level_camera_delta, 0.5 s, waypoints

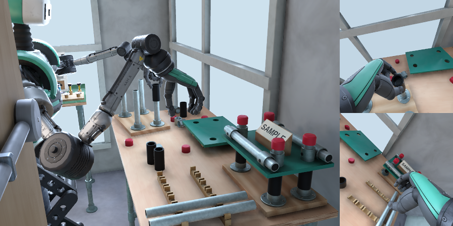R 26 284 878, 0 100 0, 90 0 44, 44, tips 15 18 125, 21 77 126, 3 76 126, -13 77 122, -28 79 109. L -77 350 1474, 22 90 -37, -87 1 -50, 18, tips 14 -23 124, 15 -68 125, 6 -45 63, -10 -43 56, -22 -42 51. Base. Camera 566, -1 32 95, 100 3 0

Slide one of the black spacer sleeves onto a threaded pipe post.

R500500500500500500501t500500500i500501500r500500500l500500500 L500573502481500488484t503469489i506530488m500500500r500500500l500500500 B500500500
